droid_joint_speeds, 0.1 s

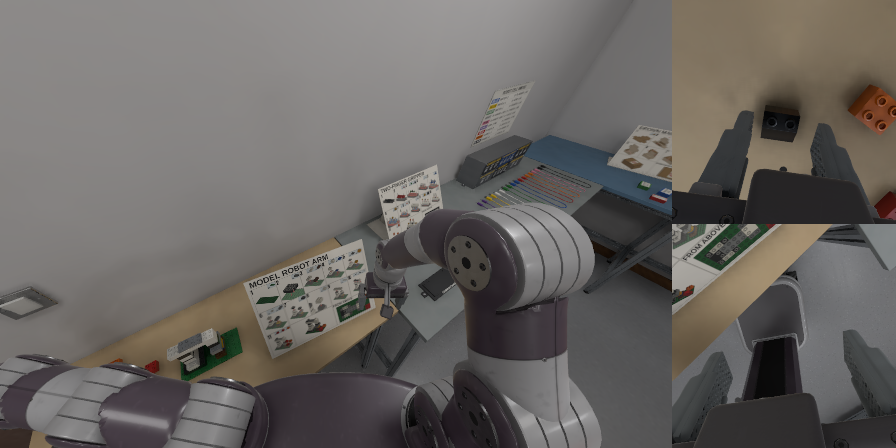R joints -13 -1 26 122 0 32 12, 325 -128 268, 0 0 -100, 0 -100 0, 94. L joints 82 80 2 52 8 37 -30, 160 754 43, 10 14 -98, 85 -53 1, 50. Torso joints 841. Base. Camera 23 2 872, 72 -1 -69, -1 -100 0

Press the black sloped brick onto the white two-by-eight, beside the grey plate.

[0.01, 0.00, 0.00, 0.00, 0.00, 0.00, -0.01, 0.00, 0.01, 0.14, -0.01, -0.11, 0.01, -0.01, -0.02, 0.47, 0.001, 0.000, 0.000, 0.00]
